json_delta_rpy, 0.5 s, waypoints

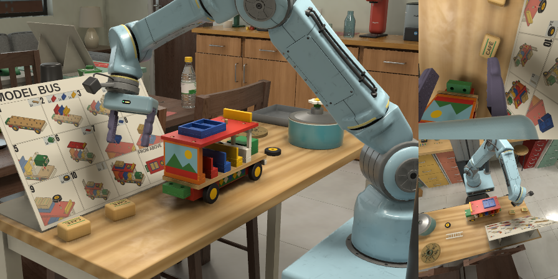R 543 280 177, -10 38 -92, 94 34 4, 64. Camera -273 1010 485, 59 -76 -28, -79 -62 0

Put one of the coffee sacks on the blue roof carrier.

{"arm": {"position": {"x": 25.0, "y": 108.9, "z": -119.8}, "rotation": {"roll": 7.9, "pitch": 4.2, "yaw": -26.0}}}
